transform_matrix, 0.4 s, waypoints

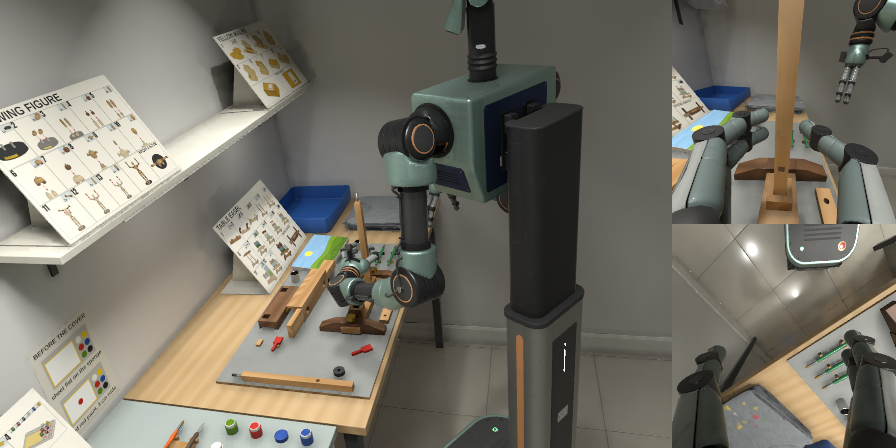R 433 -238 161, 0 0 -100, 0 100 0, 126, tips 0 -75 146, 12 74 147, -12 74 147. L 447 114 179, 58 -81 0, -81 -58 0, 33, tips 0 26 145, 12 -25 147, -12 -25 147. Base. Camera -767 1035 992, 75 -51 -42, -62 -77 -15
right matrix: -1.000 0.000 -0.002 0.433 0.000 1.000 -0.001 -0.238 0.002 -0.001 -1.000 0.161; gripper: 0.126; thumb: 0.000 -0.075 0.146; index: 0.012 0.074 0.147; middle: -0.012 0.074 0.147
left matrix: 0.002 -0.813 0.582 0.447 -0.001 -0.582 -0.813 0.114 1.000 0.001 -0.002 0.179; gripper: 0.033; thumb: 0.000 0.026 0.145; index: 0.012 -0.025 0.147; middle: -0.012 -0.025 0.147
base: 0.000 0.000 0.000

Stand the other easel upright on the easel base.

right matrix: -1.000 0.000 -0.002 0.433 0.000 1.000 -0.003 -0.237 0.002 -0.003 -1.000 0.162
left matrix: 0.353 -0.603 0.715 0.397 -0.020 -0.769 -0.639 0.233 0.935 0.212 -0.284 0.160; gripper: 0.036; thumb: 0.000 0.027 0.145; index: 0.012 -0.026 0.147; middle: -0.012 -0.026 0.147
